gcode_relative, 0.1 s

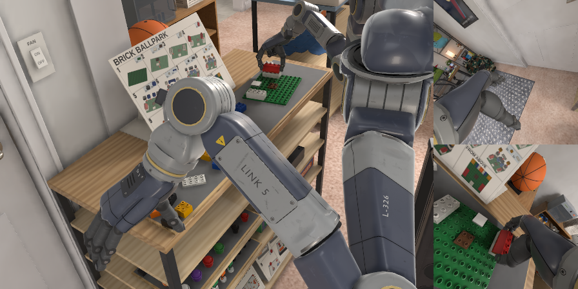R 388 -622 51, 0 0 -100, 99 -15 0, 57, tips 16 12 124, 24 84 125, 6 84 125, -10 43 56, -22 42 51. L 401 411 296, 0 0 -100, -82 -57 0, 96, tips 15 12 123, 21 -106 124, 4 -106 125, -13 -107 122, -28 -104 102. Base. Camera 144 747 755, 27 -75 -60, -96 -28 -9

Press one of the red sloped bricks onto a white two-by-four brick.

T1 G91 G1 X-0.1 Y0.3 Z-3.6 A0.0 B0.0 C0.0 S42.3
T1 M100 (thumb) 0.2 1.3 -1.1
T1 M100 (index) 0.1 -1.1 -0.5
T1 M100 (middle) -0.1 -1.1 -0.5
T2 G91 G1 X0.0 Y0.4 Z-0.1
